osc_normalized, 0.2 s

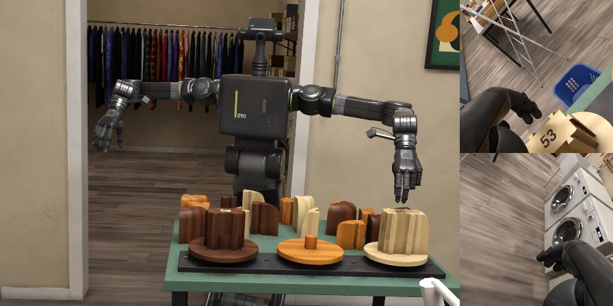R 423 -418 262, 0 0 -100, 100 1 0, 96, tips 15 -12 123, 21 106 124, 4 106 125, -13 107 122, -28 104 102. L 470 569 227, 0 2 -100, -99 -12 0, 63, tips 15 -8 125, 24 -85 126, 6 -86 126, -10 -40 66, -22 -39 60. Base. Camera 2021 497 623, -94 -28 -20, -29 95 5

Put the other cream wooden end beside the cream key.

[0.000, 0.000, 0.000, 0.000, 0.000, 0.000, -1.00, 0.000, 0.000, 0.000, 0.000, 0.000, 0.000, 0.000, 0.000, 0.000, 0.000, 0.000, 0.000, 0.000, 0.000, 0.000, 0.024, -0.263, 0.020, -0.004, 0.008, -0.212, -0.32, 0.000, 0.000, 0.000, 0.000, 0.000, 0.000, 0.000, 0.000, 0.000, 0.000, 0.000, 0.000, 0.000, 0.000, 0.000, 0.000, 0.000, 0.000]
